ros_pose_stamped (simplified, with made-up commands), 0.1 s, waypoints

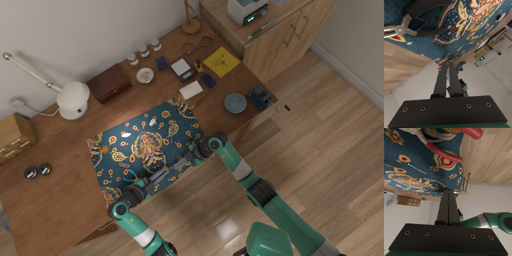R 537 82 805, 10 77 -63, -100 8 -5, 0. L 544 136 808, 29 -79 -55, 86 -4 51, 6. Base. Camera 359 4 1697, 32 -7 -95, -47 -88 -10
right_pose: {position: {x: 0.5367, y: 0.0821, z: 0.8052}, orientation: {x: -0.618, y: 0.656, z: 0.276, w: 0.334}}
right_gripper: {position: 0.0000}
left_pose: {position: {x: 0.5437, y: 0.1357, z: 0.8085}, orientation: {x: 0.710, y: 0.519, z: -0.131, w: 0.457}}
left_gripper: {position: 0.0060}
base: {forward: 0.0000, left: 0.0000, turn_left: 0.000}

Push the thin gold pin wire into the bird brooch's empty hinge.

right_pose: {position: {x: 0.5368, y: 0.0808, z: 0.8048}, orientation: {x: -0.615, y: 0.656, z: 0.275, w: 0.341}}
left_pose: {position: {x: 0.5431, y: 0.1355, z: 0.8086}, orientation: {x: 0.711, y: 0.519, z: -0.131, w: 0.457}}
left_gripper: {position: 0.0033}
base: {forward: 0.0001, left: -0.0005, turn_left: 0.000}
